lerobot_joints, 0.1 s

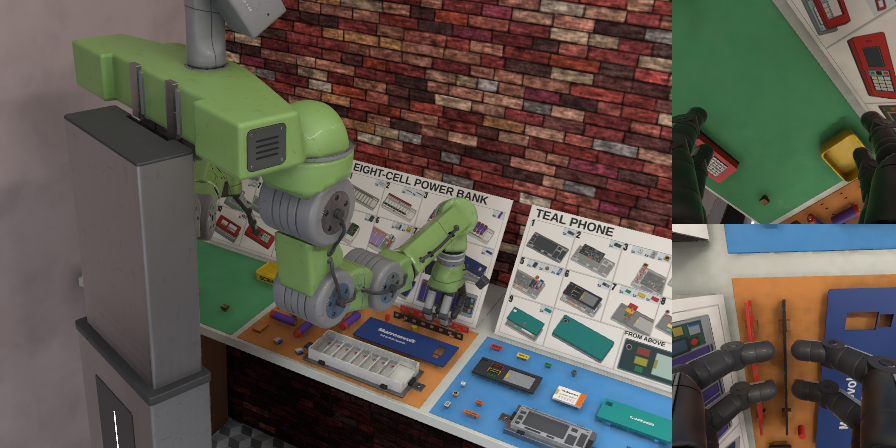R joints -13 8 53 39 138 123 -49, 562 -84 36, 0 0 -100, -94 -34 0, 11, tips 18 -14 131, 18 13 131, -18 13 131, -18 -14 131. L joints 45 -32 86 58 121 147 -127, 338 456 111, 0 0 -100, 92 -39 0, 126, tips 18 74 147, 18 -74 147, -18 -74 147, -18 74 147. Torso joints 710. Base. Camera -628 -1095 1029, 58 68 -45, 77 -64 4
{"right_j1.pos": -13.1, "right_j2.pos": 7.8, "right_j3.pos": 52.6, "right_j4.pos": 38.6, "right_j5.pos": 137.7, "right_j6.pos": 122.9, "right_j7.pos": -49.3, "right_grip.pos": 9, "right_thumb_x.pos": 18.4, "right_thumb_y.pos": -13.9, "right_thumb_z.pos": 130.5, "right_index_x.pos": 18.4, "right_index_y.pos": 13.4, "right_index_z.pos": 130.8, "right_middle_x.pos": -18.4, "right_middle_y.pos": 13.4, "right_middle_z.pos": 130.8, "right_ring_x.pos": -18.4, "right_ring_y.pos": -13.7, "right_ring_z.pos": 130.7, "left_j1.pos": 45.2, "left_j2.pos": -32.1, "left_j3.pos": 85.9, "left_j4.pos": 58.2, "left_j5.pos": 120.8, "left_j6.pos": 146.9, "left_j7.pos": -127.3, "left_grip.pos": 100, "left_thumb_x.pos": 18.4, "left_thumb_y.pos": 74.0, "left_thumb_z.pos": 146.6, "left_index_x.pos": 18.4, "left_index_y.pos": -74.1, "left_index_z.pos": 146.5, "left_middle_x.pos": -18.4, "left_middle_y.pos": -74.1, "left_middle_z.pos": 146.5, "left_ring_x.pos": -18.4, "left_ring_y.pos": 74.1, "left_ring_z.pos": 146.5, "t1.pos": 710.4, "forward.pos": 0.0, "left.pos": 0.0, "turn_left.pos": 0.0}

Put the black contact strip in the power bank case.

{"right_j1.pos": -13.1, "right_j2.pos": 7.8, "right_j3.pos": 51.9, "right_j4.pos": 38.8, "right_j5.pos": 138.1, "right_j6.pos": 122.1, "right_j7.pos": -48.9, "right_grip.pos": 9, "right_thumb_x.pos": 18.4, "right_thumb_y.pos": -13.5, "right_thumb_z.pos": 130.9, "right_index_x.pos": 18.4, "right_index_y.pos": 13.7, "right_index_z.pos": 130.9, "right_middle_x.pos": -18.4, "right_middle_y.pos": 13.7, "right_middle_z.pos": 130.9, "right_ring_x.pos": -18.4, "right_ring_y.pos": -13.5, "right_ring_z.pos": 130.9, "left_j1.pos": 45.2, "left_j2.pos": -32.1, "left_j3.pos": 86.0, "left_j4.pos": 58.1, "left_j5.pos": 120.7, "left_j6.pos": 147.0, "left_j7.pos": -127.4, "left_grip.pos": 100, "left_thumb_x.pos": 18.4, "left_thumb_y.pos": 74.0, "left_thumb_z.pos": 146.6, "left_index_x.pos": 18.4, "left_index_y.pos": -74.1, "left_index_z.pos": 146.5, "left_middle_x.pos": -18.4, "left_middle_y.pos": -74.1, "left_middle_z.pos": 146.5, "left_ring_x.pos": -18.4, "left_ring_y.pos": 74.1, "left_ring_z.pos": 146.5, "t1.pos": 710.4, "forward.pos": 0.1, "left.pos": 0.0, "turn_left.pos": 0.0}
